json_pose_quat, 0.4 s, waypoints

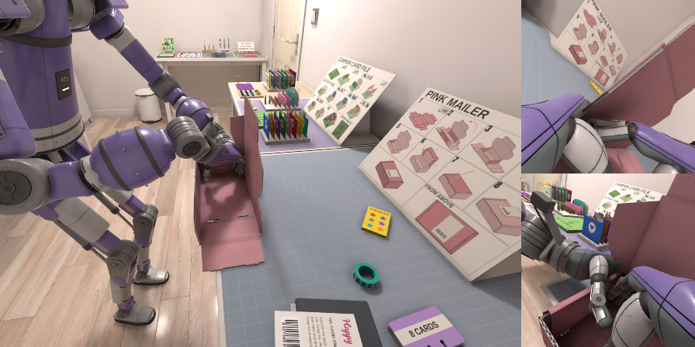R 452 -52 810, -13 27 -96, 78 62 7, 83, tips 15 -2 124, 19 97 125, 4 95 125, -12 95 122. L 490 -67 841, -4 -99 -10, -100 4 4, 96, tips 24 19 119, 21 -109 122, 4 -109 124, -13 -110 120. Base. Camera 566 -644 1214, 0 83 -56, 100 2 3
{"right": {"position": [0.452, -0.052, 0.810], "rotation": [0.115, -0.424, -0.893, -0.095], "gripper": 0.083, "thumb": [0.015, -0.002, 0.124], "index": [0.019, 0.097, 0.125], "middle": [0.004, 0.095, 0.125], "ring": [-0.012, 0.095, 0.122]}, "left": {"position": [0.490, -0.067, 0.841], "rotation": [0.492, 0.523, -0.527, 0.455], "gripper": 0.096, "thumb": [0.024, 0.019, 0.119], "index": [0.021, -0.109, 0.122], "middle": [0.004, -0.109, 0.124], "ring": [-0.013, -0.110, 0.120]}, "base": [0.000, 0.000, 0.000]}

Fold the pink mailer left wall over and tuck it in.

{"right": {"position": [0.451, -0.051, 0.803], "rotation": [0.119, -0.396, -0.908, -0.073], "gripper": 0.091, "index": [0.039, 0.114, 0.119], "ring": [-0.012, 0.097, 0.122]}, "left": {"position": [0.486, -0.077, 0.835], "rotation": [0.497, 0.508, -0.530, 0.462], "thumb": [0.015, 0.018, 0.120], "index": [0.021, -0.108, 0.122], "middle": [0.004, -0.110, 0.123], "ring": [-0.013, -0.104, 0.122]}}
